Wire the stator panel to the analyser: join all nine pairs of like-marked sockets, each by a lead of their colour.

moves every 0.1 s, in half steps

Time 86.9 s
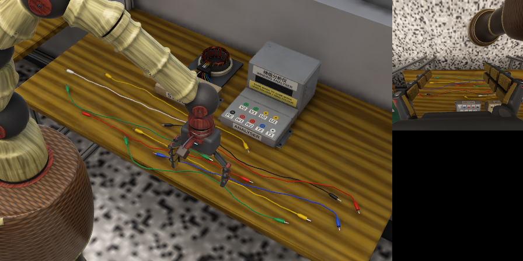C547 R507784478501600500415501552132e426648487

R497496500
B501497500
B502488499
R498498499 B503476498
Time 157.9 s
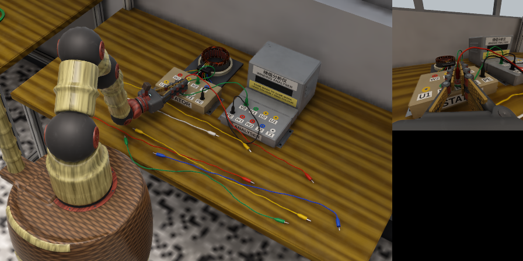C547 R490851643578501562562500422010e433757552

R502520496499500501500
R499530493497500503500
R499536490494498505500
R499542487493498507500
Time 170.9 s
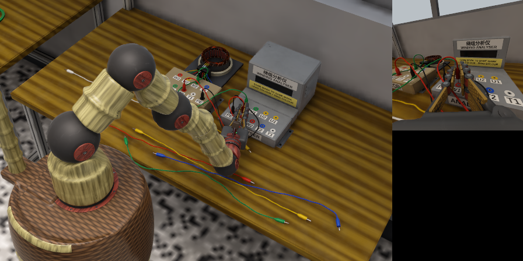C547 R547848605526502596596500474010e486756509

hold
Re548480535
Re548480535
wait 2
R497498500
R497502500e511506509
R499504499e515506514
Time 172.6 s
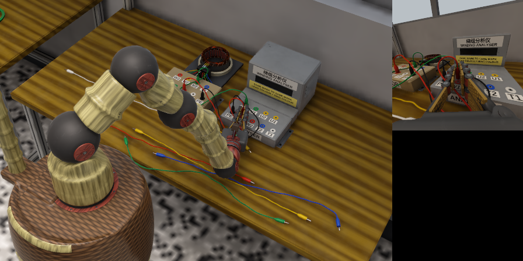C547 R548851605526501596597500474010e489757512

R495532494496500501500
R490538492491502502500
R489544491488502505500
R486552488486502505500
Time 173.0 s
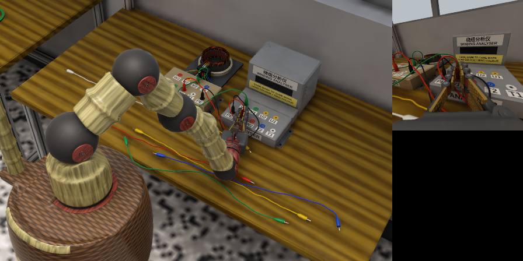C547 R548853605526500596596499474010e490761512

R486552488
R488542489487500506500
R492522494493500507500
R495502497498500504500
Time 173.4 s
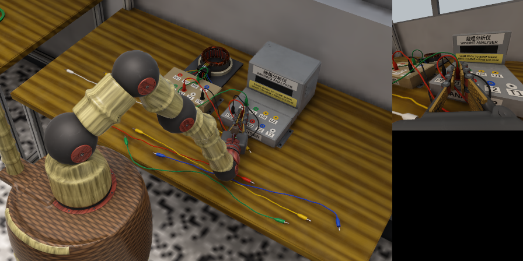C547 R548854605526501596596499474010e490761512

R496498498
hold
hold
R497496497499500501513
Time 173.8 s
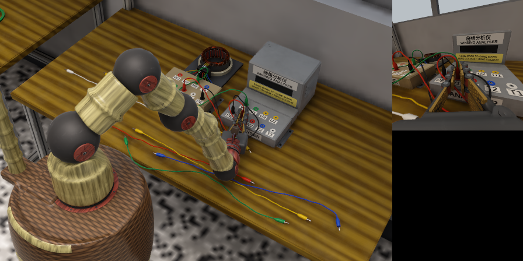C547 R548854605526501596596499474010e490760512

R496496496
hold
hold
hold
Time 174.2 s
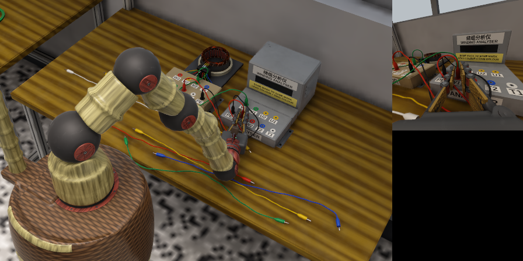C547 R547854605526501596596500474018e490759512

hold
hold
hold
R494492481
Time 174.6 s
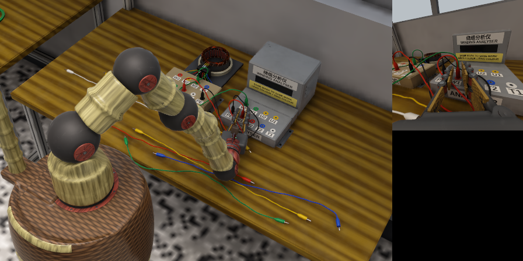C547 R547854605526502596597500474023e490759512

R488486463
R484478452494492503500
R484470455486482505500
R486464461477472507500
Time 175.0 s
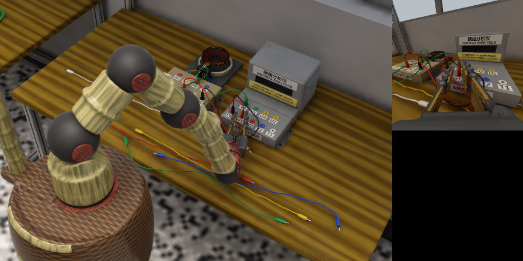C547 R545850596519509598598501481023e491751507

R486462464470466508500
R486458467463464509500
R488456468456462508505
R487454471452464506500
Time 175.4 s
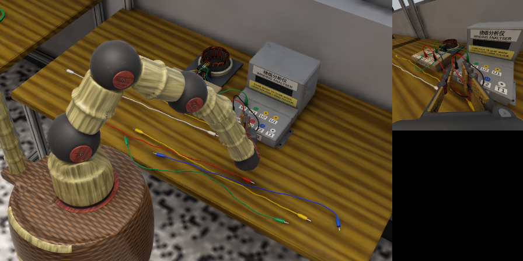C547 R542843589494535593600505504023e495732501

R490450471449466503500
R492450473448470501500
R497454473446472497500
R511478479444474494500
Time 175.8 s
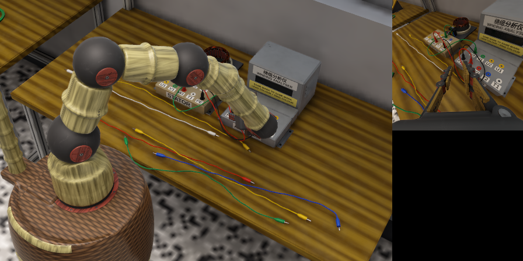C547 R541835584479562576598509519028e496710503

R525502486442478490500
R530526497443480487500
R528540504444484483500
R525546507445486477500
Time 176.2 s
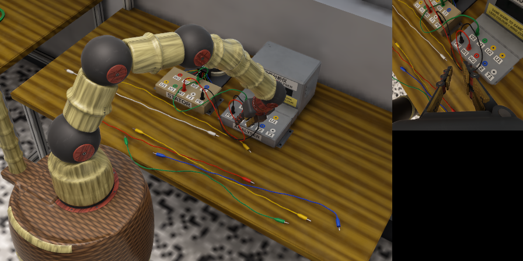C547 R546839582477587543595511528028e499705514

R521546505446488473500
R514546504453490472500
R508546500460492474500
R506540500470494476500
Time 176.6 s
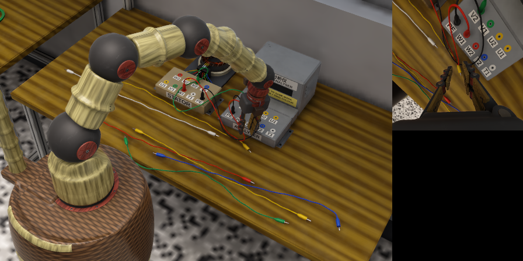C547 R550850583491599511594505533028e497708527

R504528502477494480500
R500514500486496488500
hold
hold
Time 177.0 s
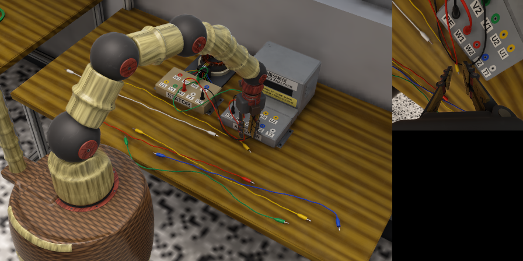C547 R551854583500600500594500535028e495711532

hold
R505510482500490500492
R510524467500478500500
R511540461500472500500
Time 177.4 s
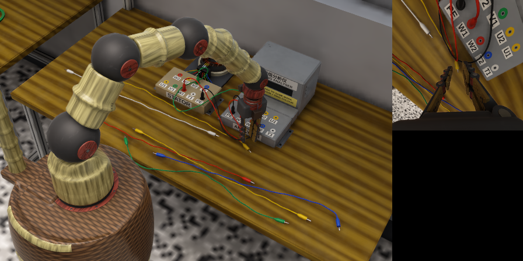C547 R552857579500600500590500544028e496712531

R509544468501474499500
R502542482501484499500
R497534497
R491522514
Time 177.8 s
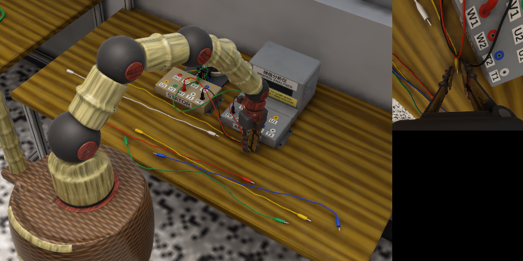C547 R553866577500600501585500552020e499718530

R483514523
R480506526
R481506520500500500480
R487506512
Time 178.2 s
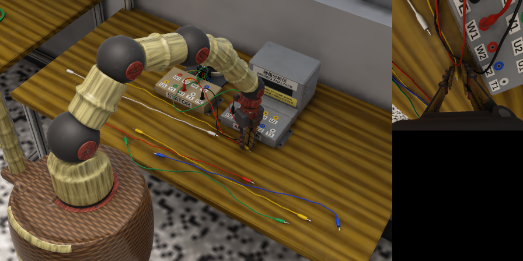C547 R551867581500600501585499552020e498720533

R493508504
hold
hold
hold
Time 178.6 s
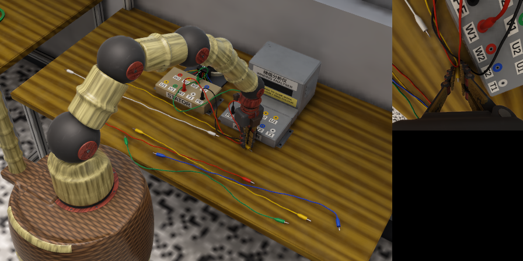C547 R551867582501600501585499552012e498720533

hold
hold
R494502484
R494498473497498503510
